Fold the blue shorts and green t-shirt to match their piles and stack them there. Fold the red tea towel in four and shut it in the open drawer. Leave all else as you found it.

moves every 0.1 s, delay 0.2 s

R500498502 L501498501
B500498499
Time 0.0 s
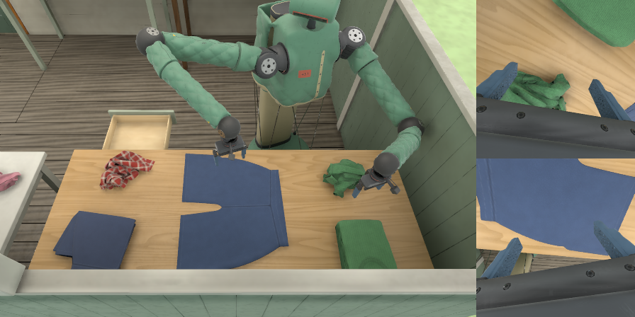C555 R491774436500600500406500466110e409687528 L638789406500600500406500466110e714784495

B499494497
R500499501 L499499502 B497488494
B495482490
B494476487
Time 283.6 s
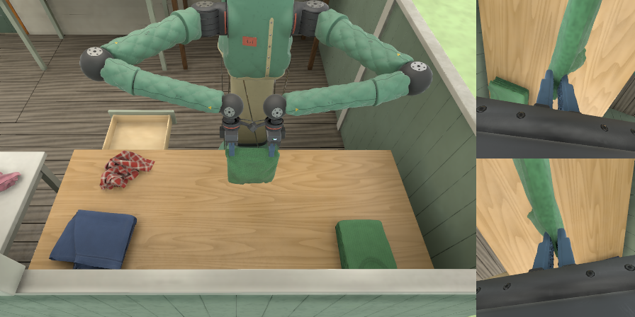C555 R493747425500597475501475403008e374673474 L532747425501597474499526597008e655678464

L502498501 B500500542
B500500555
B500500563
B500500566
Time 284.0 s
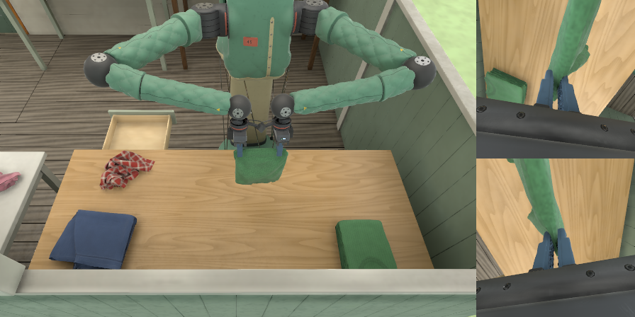C555 R508747423503597475509475404008e389673458 L547747426503597474490526596008e669678480

B500500563
B500500555
B500500540
R498499501 B500500522
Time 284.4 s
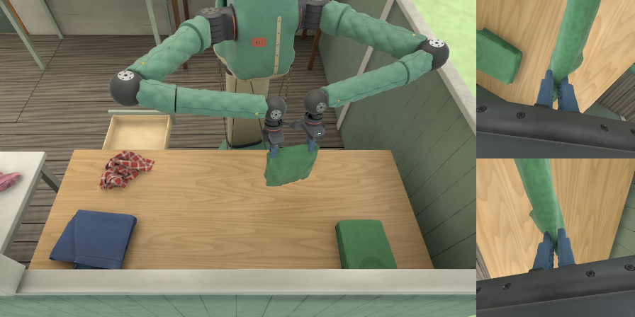C555 R541747424507597476527475407008e415673436 L579747434507597475473526593008e687678508

hold
hold
hold
hold
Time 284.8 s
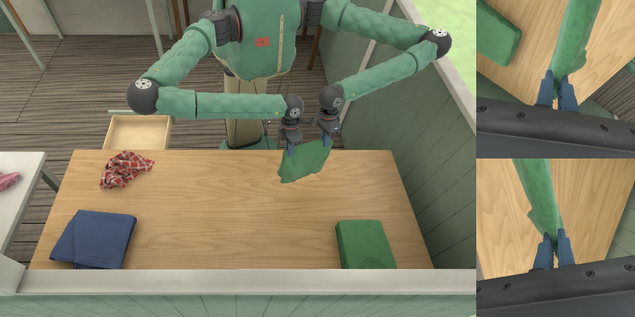C555 R551747425508597476533475409008e421673432 L588746437509597476467526591008e690678514

hold
hold
hold
hold
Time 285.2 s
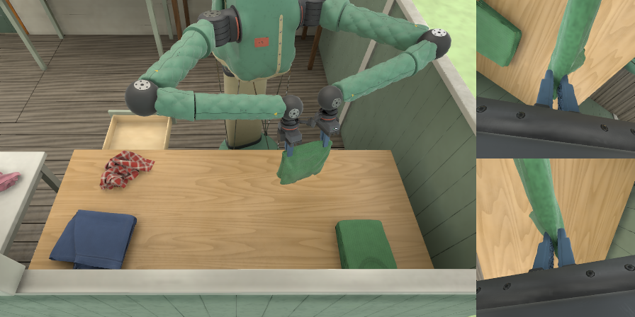C555 R550747425509597476533475409008e421673432 L588747437509597476467526591008e690678514

hold
hold
hold
hold
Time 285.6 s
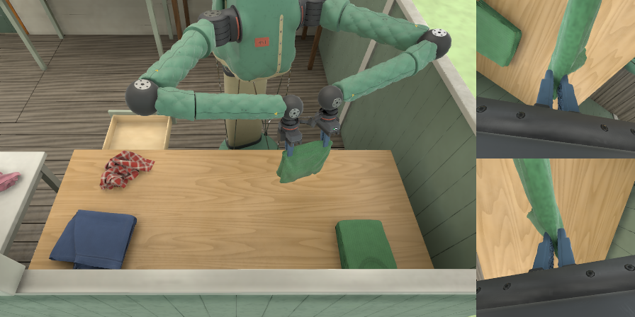C555 R550747425509597476532475409008e421673432 L588746437509597476468526591008e690678514

hold
hold
hold
hold
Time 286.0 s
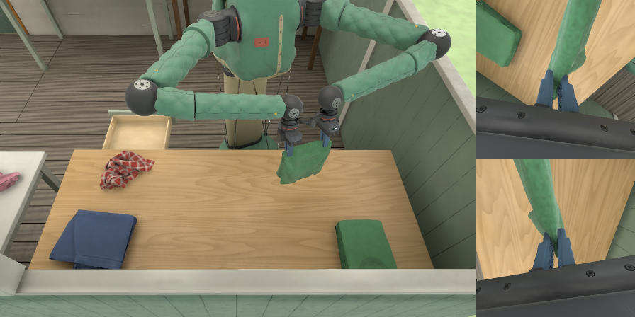C555 R550747425509597476532475409008e421673432 L587747437509597476468526591008e690678514

hold
hold
hold
hold
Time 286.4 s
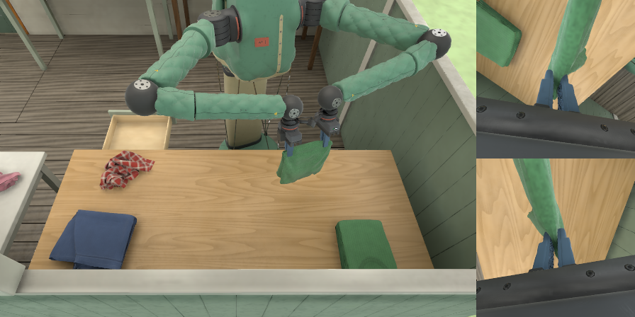C555 R550747425509597476532475409008e421673432 L587747437509597476468526591008e690678514

R501498501 L501499501
R504498497499501500500 L504498495499501500500
R508497493498502500500 L508497488498502500500
R513497487498503500500 L514497480498502500500
R516496483497504500500 L517497475497503500500
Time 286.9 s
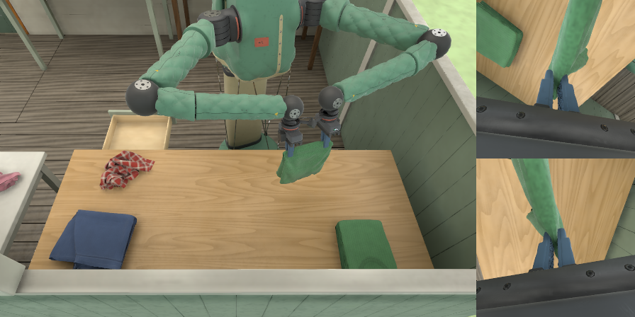C555 R552746423508596475531474409008e423673432 L589746434509596474469527591008e691678515

R518496480497504499500 L519496472497504500500
R518496480497504499500 L519496472497505499500e501503500
R517496481496504500500 L519497473496504499500e498502498
R517496480496504500500e524499493 L519497472496504499500e499503498
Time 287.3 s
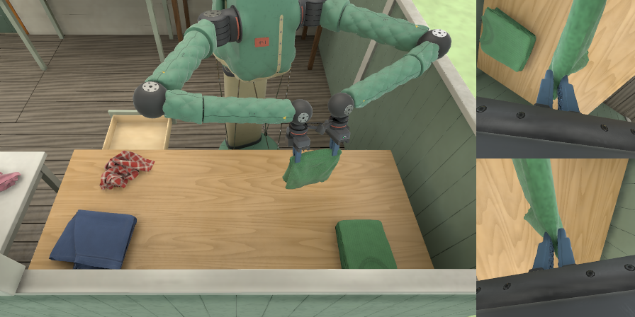C555 R559746415508596471525470408008e430673429 L597745422508595471475530592008e692679516

R518497479496504499500e525500493 L519497472496504500500e499506498
R518496479497504499500 L518495472496504500500
R518498479497504499500 L519497473497504499500
R518497478496504499500 L519498473497504499500
